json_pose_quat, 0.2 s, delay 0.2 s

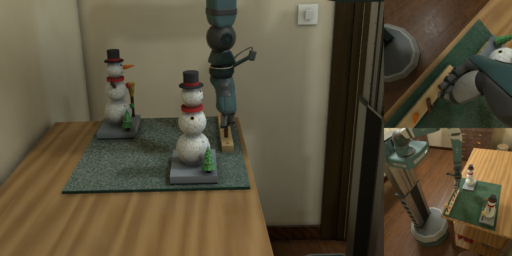R 395 96 83, 0 -60 -80, 0 80 -60, 3, tips 16 38 125, 21 56 125, 4 56 125. Base. Camera 467 1360 517, 2 -94 -34, -100 -1 -3
{"arm": {"position": [0.395, 0.096, 0.083], "rotation": [0.001, -0.003, 0.948, -0.318], "gripper": 0.003, "thumb": [0.016, 0.038, 0.125], "index": [0.021, 0.056, 0.125], "middle": [0.004, 0.056, 0.125]}, "base": [0.000, 0.000, 0.000]}

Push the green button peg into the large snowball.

{"arm": {"position": [0.396, 0.095, 0.083], "rotation": [0.000, -0.002, 0.948, -0.318], "gripper": 0.006, "thumb": [0.015, 0.036, 0.125], "index": [0.021, 0.058, 0.125], "middle": [0.004, 0.058, 0.125]}}
